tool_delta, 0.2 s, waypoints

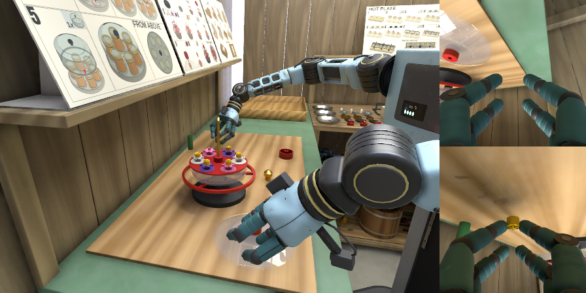R -10 364 1035, -45 74 -50, 75 0 -67, 12, tips 18 -14 131, 19 15 131, -19 11 131, -19 -12 131. L 43 281 340, -54 74 40, -60 0 -80, 24, tips 18 20 131, 19 -20 131, -19 -20 131, -19 21 131. Base. Camera 427, 0 36 93, 100 1 0

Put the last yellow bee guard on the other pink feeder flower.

R495501497499500499497t500502499i500499500m500500500r500500500 L501501500500500500499t500500500i500500500m500500500r500500500 B500500501
